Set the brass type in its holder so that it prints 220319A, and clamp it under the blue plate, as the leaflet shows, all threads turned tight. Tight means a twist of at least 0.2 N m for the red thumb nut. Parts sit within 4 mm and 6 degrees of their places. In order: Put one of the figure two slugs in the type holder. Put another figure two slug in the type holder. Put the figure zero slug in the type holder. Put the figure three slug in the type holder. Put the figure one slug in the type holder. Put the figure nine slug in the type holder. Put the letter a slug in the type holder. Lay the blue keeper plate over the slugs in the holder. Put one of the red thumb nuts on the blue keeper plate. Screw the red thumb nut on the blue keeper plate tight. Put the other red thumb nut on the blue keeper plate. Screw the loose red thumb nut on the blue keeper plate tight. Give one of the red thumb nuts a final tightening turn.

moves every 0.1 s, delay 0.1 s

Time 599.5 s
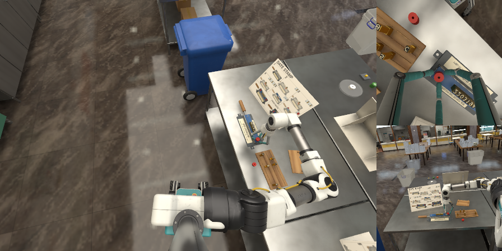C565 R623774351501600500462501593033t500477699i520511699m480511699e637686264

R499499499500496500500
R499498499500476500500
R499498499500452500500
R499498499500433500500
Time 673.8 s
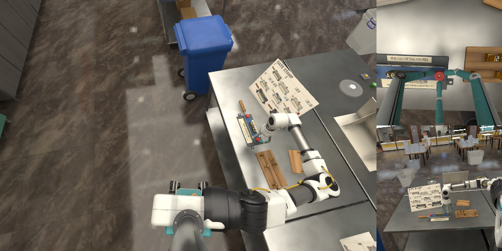C565 R622774351500600500473500404028t500479699i518510699m483510699e638685264

Rt500503500i501500500m504498500
Rt500498500m504498500
Rt500502500i495497499m504497499
Rt500510498i486492496m513492495
Rt500514495i481489493m517490492
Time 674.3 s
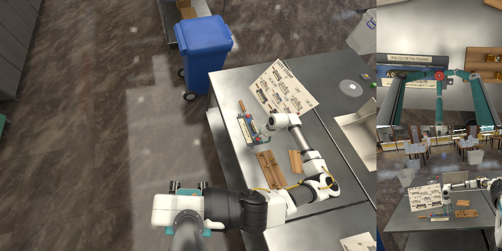C565 R622774351500600500473500404024t500480699i517510699m487508700e638685264

Rt500510497i486492495m514492494
Rt500512496i483490493m517491493
Rt500514496i480488492m519489492
Rt500514495m520489491
Rt500515495i479487491
Rm521489491
R499498499500501500500t500515495i478486491m522488491
R499498499500506500500t500516495i477486490m522488490
R499498499500511500500i476485490m523488490
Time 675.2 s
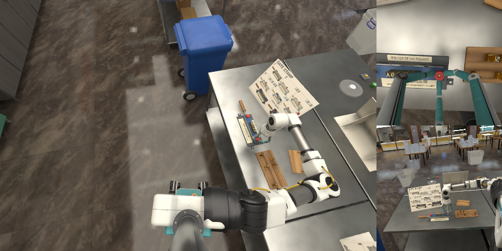C565 R622774351500600500473500404021t500482698i516509699m488507699e638685264

R500498499500516499500t500517494
R499498499500518499500i475485489m523487489
R499498499500520500500i474486489m523486489
R499498499500522500500t500519493i471486487m525483487
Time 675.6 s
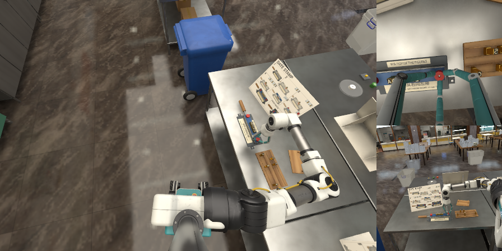C565 R622774351500600500460500408020t500483698i516508699m489509699e638685264

R500498498500526500500t500520493i469487487m525482488
R500498498500529500500i468488487m524481488
R500498498500532500500i467490487m522479488
R500498498500533500500i466492487m521478488
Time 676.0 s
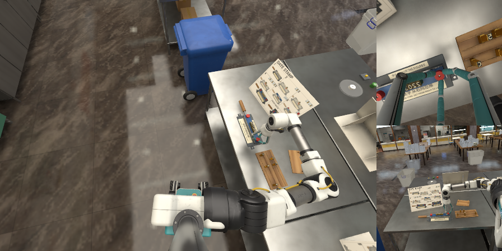C565 R622774351500600500435500424020t500483698i518505699m492511698e638686264

R500498497500534500500i465494487m519476488
R499498497500533500500
R499498497500528500500i464496486m519475488
R499498497500522500500i463496486m518474488
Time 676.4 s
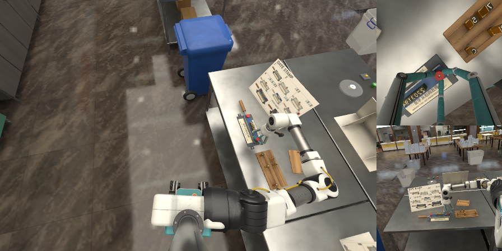C565 R622774351500600500413500451020t500483698i518504699m492511698e638686263

R499498497500516500500
R499498497500513500500i463497486m518473488
R499498497499512500500
R499498499500498500500i463498486m518472487
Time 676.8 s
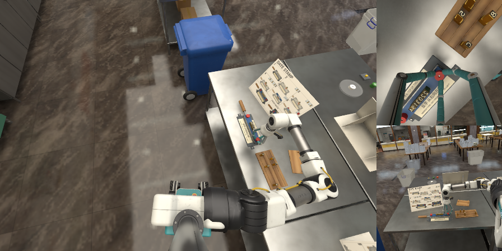C565 R622774351500600501406500467020t500483698i517505699m491511699e638687263

hold
Rt501520493i462499486m518471487
hold
hold
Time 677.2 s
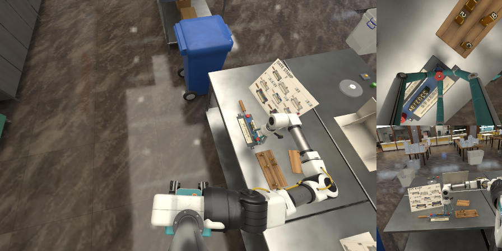C565 R622774351500600500407500463020t500483698i516507699m489510699e637687264

Rt500514496i474496491m515481492
Rt500504499i492499498m504494498
Rt500499500i501500500m499500500
Rt500499500i501501500m499500500
Rt500498500i501502500m498500500
Rt500498500i501502500m498500500
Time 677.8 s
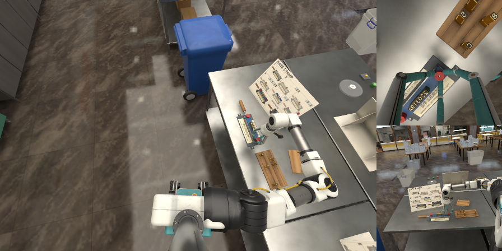C565 R622774351500600501407500464025t500481698i519507699m488511699e637687264

Rt500495500i502504500m494502500
Rm492502500
Rt500497501i502503500
hold
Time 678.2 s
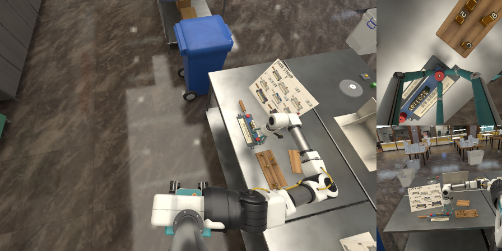C565 R622774351500600501407500464033t500476698i521511699m482513699e637687264

hold
hold
R499488499
R499477498501500499500
R498461497507500495500m499499500
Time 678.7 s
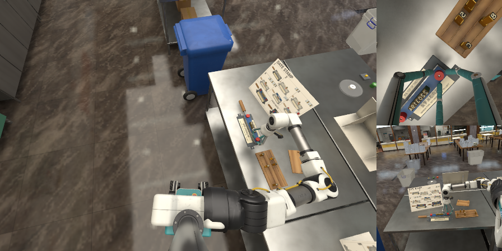C565 R622773351500600500407500464037t500475699i522512699m479513699e637687264

R497452496515500490500
R496451494523501484500
R494454492529501480500
R492459491532500479500
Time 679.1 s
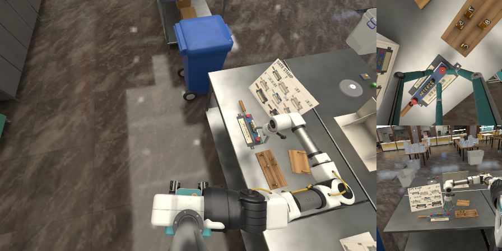C565 R623761351509599513407513465037t500475699i522512699m478512699e642676257

R491463493531499480500
R491467494524498485500
R492473496515499491500
R495482498508499495500
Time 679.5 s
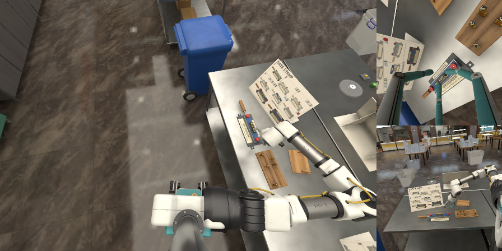C565 R623747352531584545414545475037t500475699i522512699m478512699e646658249

R498490499
hold
hold
hold
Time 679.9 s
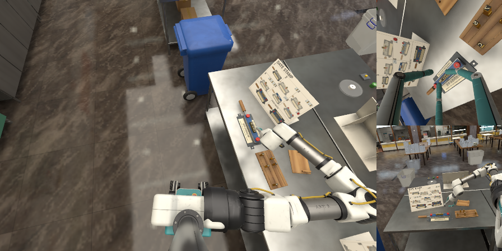C565 R623744352533581549416549477037t500475699i522512699m478512699e646654247

hold
hold
hold
hold
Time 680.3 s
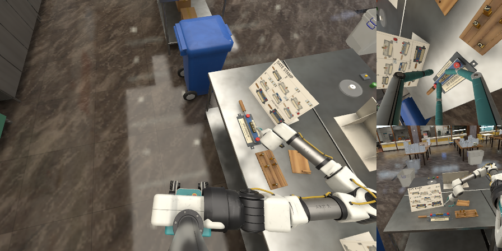C565 R623744352533581549416549477037t500475699i522512699m478512699e646654247

hold
hold
hold
hold
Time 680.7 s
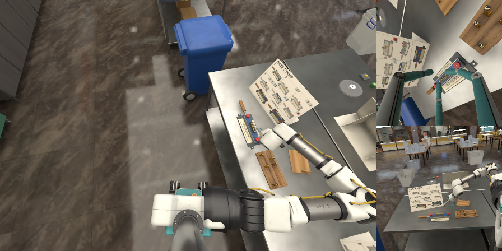C565 R623744352533581549416549477037t500475699i522512699m478512699e646654247

done
